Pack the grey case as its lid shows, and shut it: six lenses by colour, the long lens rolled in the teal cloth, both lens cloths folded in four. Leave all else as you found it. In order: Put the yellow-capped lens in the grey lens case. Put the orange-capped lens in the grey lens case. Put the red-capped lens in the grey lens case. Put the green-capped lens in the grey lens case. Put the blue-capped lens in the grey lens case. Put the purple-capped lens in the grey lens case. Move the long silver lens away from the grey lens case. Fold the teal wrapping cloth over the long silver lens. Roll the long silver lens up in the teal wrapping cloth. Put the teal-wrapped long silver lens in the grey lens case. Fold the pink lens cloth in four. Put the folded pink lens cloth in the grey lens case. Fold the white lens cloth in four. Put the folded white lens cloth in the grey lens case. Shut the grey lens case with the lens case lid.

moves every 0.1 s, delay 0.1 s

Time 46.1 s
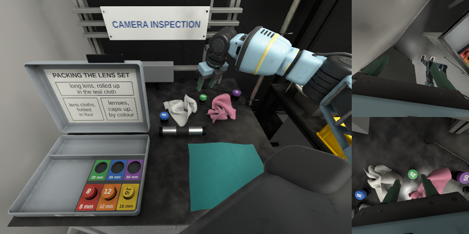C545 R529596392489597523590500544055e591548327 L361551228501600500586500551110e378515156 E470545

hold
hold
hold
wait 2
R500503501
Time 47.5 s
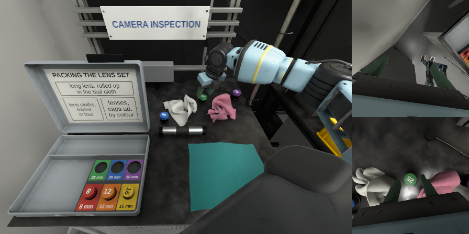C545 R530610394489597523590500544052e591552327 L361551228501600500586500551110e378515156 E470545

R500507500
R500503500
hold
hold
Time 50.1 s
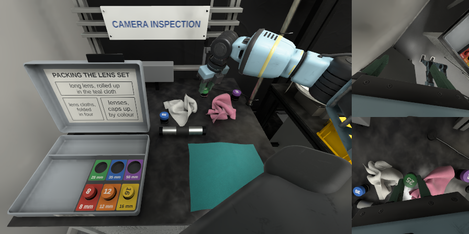C545 R528596384487596523587500549034e597546324 L361551228501600500586499551110e379515156 E470545

R490497456499492500500
R491498456500492500500
R490498456500492500500
R491498456499492500500
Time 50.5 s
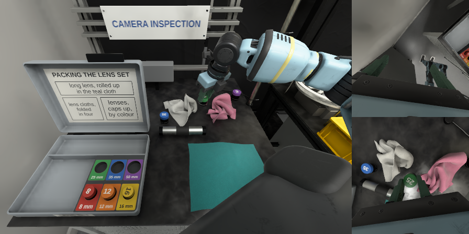C545 R524594365485596522581500559034e603546321 L361551228501600500586499551110e379515156 E470545

R491497457499492500500
R490497457499492500500e505496497
R487497457499492500500
R484497459500491500500
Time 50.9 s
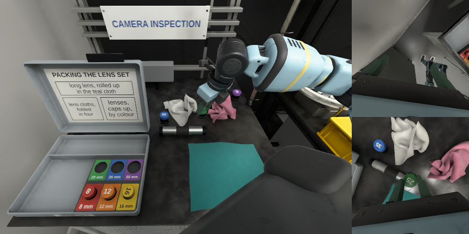C545 R519593347482597519573500568034e604546320 L361551228501600500586500551110e378515156 E470545

R478498463500490499500
R472498467500490499500
R468498470499490500500
R466498472499490500500e468497516
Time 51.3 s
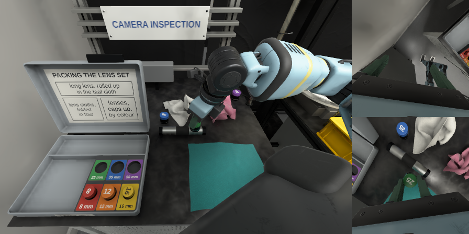C545 R509592331480597517563499578034e595546325 L361551228501600500586500551110e378515156 E470545

R466498473500490500500e464495515
R466497473500490500500
R466498472500490500500
R466498472500490500500
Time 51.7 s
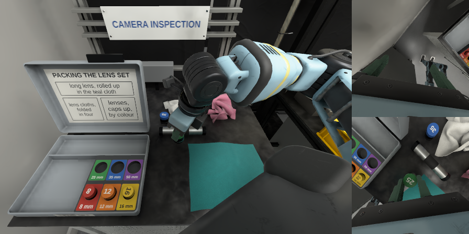C545 R494591319478597513550500586034e579545331 L361551228500600500586500551110e378515156 E470545

R464498474500490501500
R463498476500490501500e459497506
R461499481500492500500e455495503
R459500487500494500500
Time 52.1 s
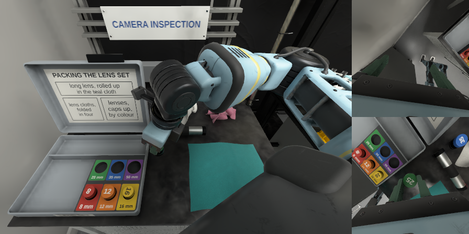C545 R478590307476597510537500593034e559544333 L361551228501600500586500551110e379515156 E470545

R457501492500495501500
R457502495500496501500
R457502497500496500500
R456502498500496500500
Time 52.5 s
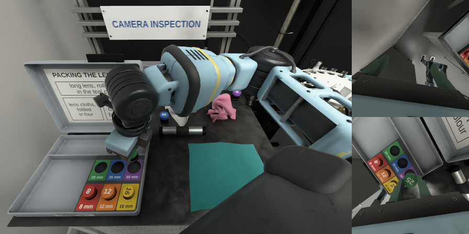C545 R460591304476597508530500595034e541545331 L361551228500600500586500551110e379515156 E470545

R456503497500496501500e463499490
R458505497500496501500
R467511498
R478517499
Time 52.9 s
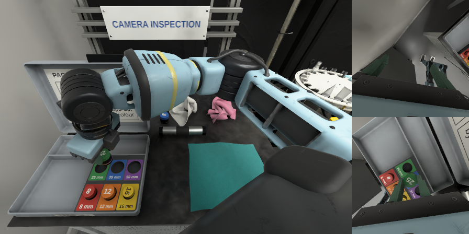C545 R442593302475597506525500597034e526546326 L361551228500600500586500551110e379515156 E470545

R489516500500499501500
R497512500
R500506500
R500502500
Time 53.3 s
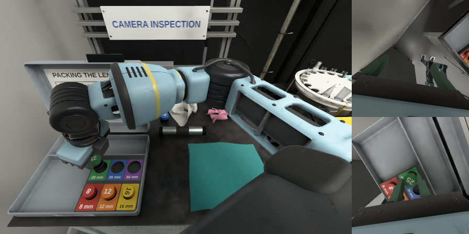C545 R437600302475597506524500597034e524549325 L361551228501600500586500551110e378515156 E470545

hold
hold
R500501500
R500502501
R500504501
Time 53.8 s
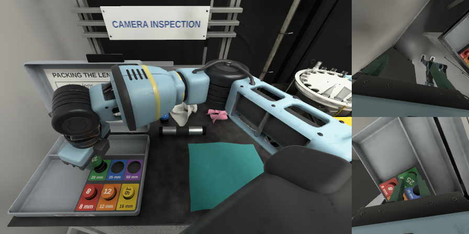C545 R437600302475597506524500597034e524549325 L361551228501600500586499551110e378515156 E470545

R500505501
R501505501
R501505501
R500505500
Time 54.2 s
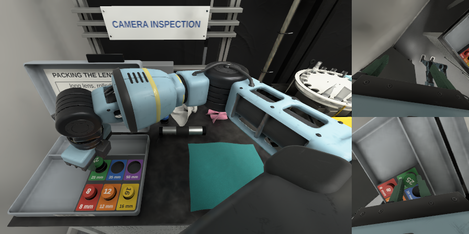C545 R438603303475597506524500597034e524551325 L361551228501600500586499551110e378515156 E470545

R500505500
R500506500
R500506500
R500506500
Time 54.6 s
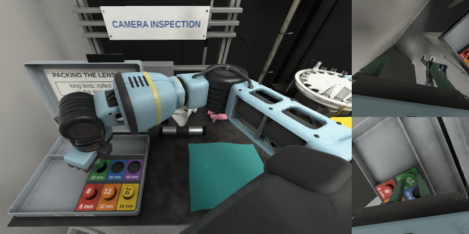C545 R437605303475597506524500597034e524552325 L361551228501600500586500551110e378515156 E470545

R500505500
R500505500
R500504500
R500504500
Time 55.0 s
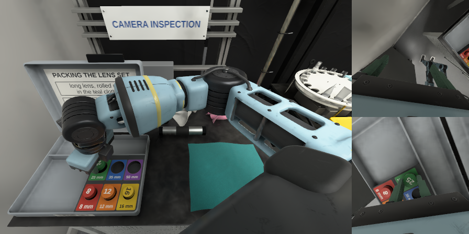C545 R437607303475597506524500597034e524553325 L361551228501600500586500551110e378515156 E470545

R500500500
hold
hold
hold
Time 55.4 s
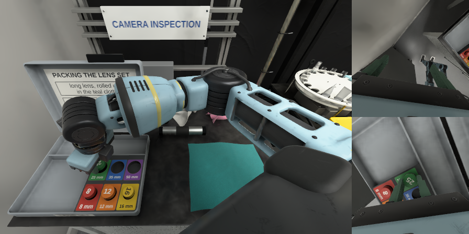C545 R437607303475597506524500597034e524553325 L361551228501600500586500551110e378515156 E470545

hold
hold
R500500500500500500512
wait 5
R500493500
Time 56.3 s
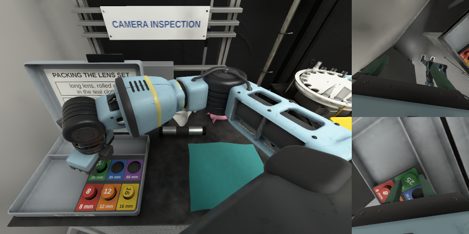C545 R437607303475597506524500597046e524553325 L361551228501600500586500551110e378515156 E470545

R500485500
R503473500
R510466500
R524472502501499501500
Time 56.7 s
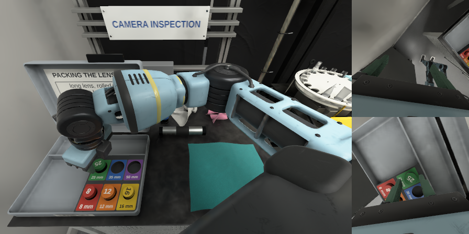C545 R438598303474597506524500597046e526548326 L361551228501600500586499551110e379515156 E470545

R538484503501497502500
R545494503500497502500e544497513
R547499503500497502500e548500511
R547501502500497502500e549501508
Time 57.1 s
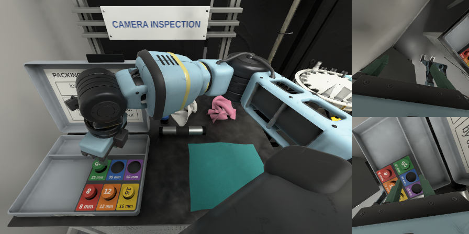C545 R454592304471596506520500598046e544547332 L361551228501600500586499551110e378515155 E470545

R547501502500497501500
R547501503500497501500
R547502505500497502500
R544502511500496502500
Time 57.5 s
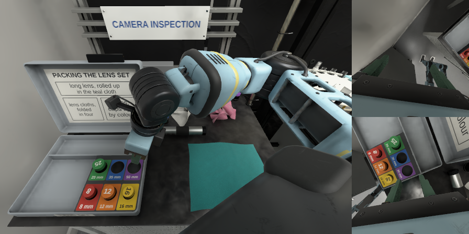C545 R475592306468595505516500599046e566548333 L361551228501600500586499551110e378515156 E470545

R539501519500496502500
R528501531500495502500
R517502539500495502500e532499490
R509502545500495501500
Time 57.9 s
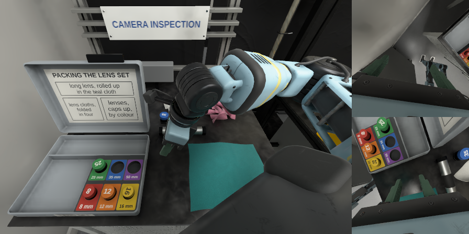C545 R489593316465593503509500600046e586549329 L361551228501600500586499551110e378515156 E470545

R504501547500495501503
R499501547500496502500
R495502546500497501503
R490504546
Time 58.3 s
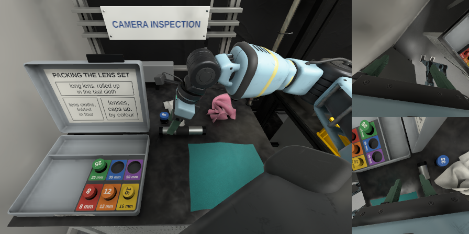C545 R491594337463593501503500600052e587550328 L361551228501600500586500551110e378515156 E470545

R487503545501500500504e480498507
R486503540
R488502534
R491502524
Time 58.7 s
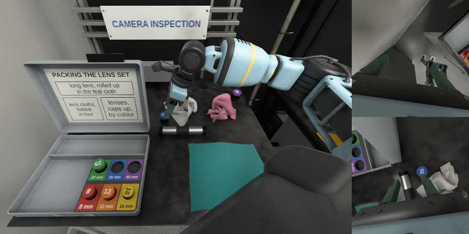C545 R486595354463593500502500600056e578550331 L361551228501600500586500551110e379515156 E470545

R494501515
R497500507
hold
hold
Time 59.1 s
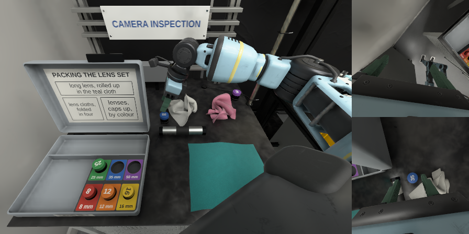C545 R483595360463593501502500600056e576550331 L361551228501600500586500551110e379515156 E470545

hold
R500503500
R500507501
R500513502500500501500
R500518503
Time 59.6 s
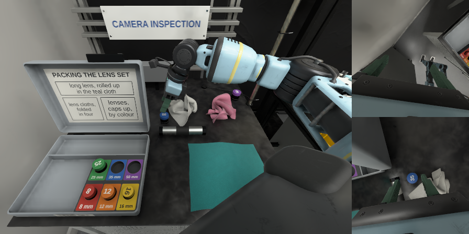C545 R483597361463593501502500600056e576552331 L361551228501600500586499551110e379515156 E470545

R501521504
R500521503
R499519502
R499517501
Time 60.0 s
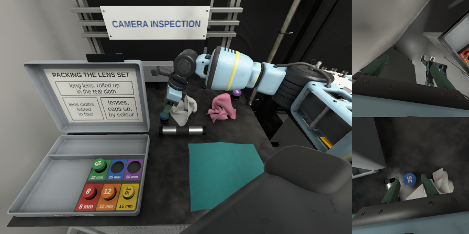C545 R484606362462593501502500600056e575556331 L361551228501600500586500551110e379515156 E470545

R500512500
R501507500
R500503500
hold
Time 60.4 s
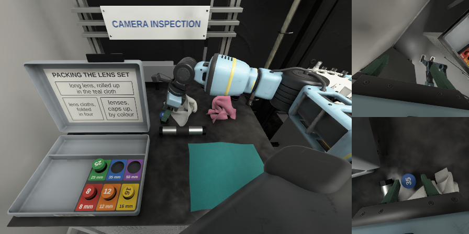C545 R484611362462593501502500600056e575558331 L361551228501600500586499551110e379515156 E470545

hold
hold
R500500500500500500495
hold
R500500500500500500495
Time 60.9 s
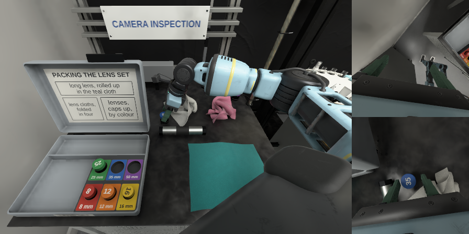C545 R483611362462593501502500600051e575558331 L361551228501600500586500551110e379515156 E470545

hold
R500500500500500500495
hold
R500500500500500500495
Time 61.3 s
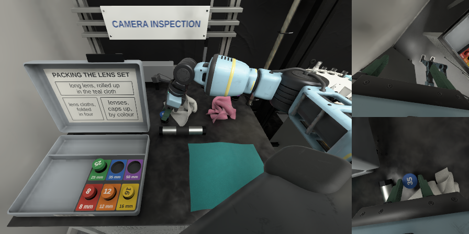C545 R483611362462593501502500600041e575558331 L361551228501600500586500551110e379515156 E470545

hold
R500500500500500500495
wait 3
R500493500e502494500
R500485500e501490501
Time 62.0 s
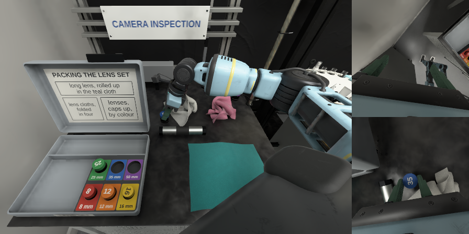C545 R484611362462593501502500600037e575557331 L361551228501600500586500551110e379515156 E470545

R500473499
R502465497
R506465486
R509471474499500500500
